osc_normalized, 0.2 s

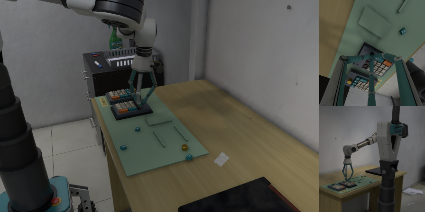R 489 -64 51, -10 8 -99, -100 -1 9, 13, tips 0 -11 199, 12 6 199, -12 6 199. Base. Camera 222 -960 528, 32 82 -47, 93 -37 -2

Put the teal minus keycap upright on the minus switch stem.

[-0.003, -0.005, -0.025, 0.011, 0.013, -0.013, 1.00, 0.000, 0.000, 0.000, 0.000, 0.000, 0.000, 0.000, 0.000, 0.000, 0.000, 0.000, 0.000]
